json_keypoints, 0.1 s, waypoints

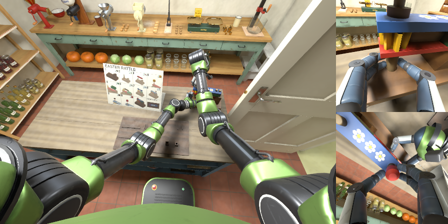R 741 -165 189, -1 1 -100, -66 75 1, 26, tips 0 -23 145, 12 20 147, -12 21 146. L 736 -162 77, 85 -40 -34, -43 -90 -1, 20, tips 0 19 144, 12 -18 145, -12 -18 145. Base. Camera 105 3 820, 54 3 -84, 6 -100 0
{"right": {"points": [742.6, -166.3, 309.2, 756.6, -182.2, 188.9, 726.2, -147.8, 189.6], "thumb": [0.0, -22.8, 145.1], "index": [11.5, 19.6, 146.5], "middle": [-11.5, 20.9, 146.4]}, "left": {"points": [633.5, -113.8, 117.8, 727.2, -179.7, 76.8, 744.1, -143.7, 77.0], "thumb": [0.0, 19.1, 144.0], "index": [11.5, -18.1, 145.5], "middle": [-11.5, -17.6, 145.4]}, "base": [0.0, 0.0, 0.000]}

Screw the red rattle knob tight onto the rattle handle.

{"right": {"points": [742.1, -165.8, 309.9, 764.8, -169.3, 189.9, 719.7, -161.3, 189.9], "thumb": [0.0, -22.5, 145.0], "index": [11.5, 21.1, 146.5], "middle": [-11.5, 20.9, 146.3]}, "left": {"points": [633.8, -113.0, 117.8, 730.5, -172.5, 76.9, 741.2, -149.9, 77.1], "thumb": [0.0, 4.1, 138.0], "index": [11.5, -5.2, 140.7], "middle": [-11.5, -6.4, 141.5]}, "base": [0.3, 0.2, -0.001]}
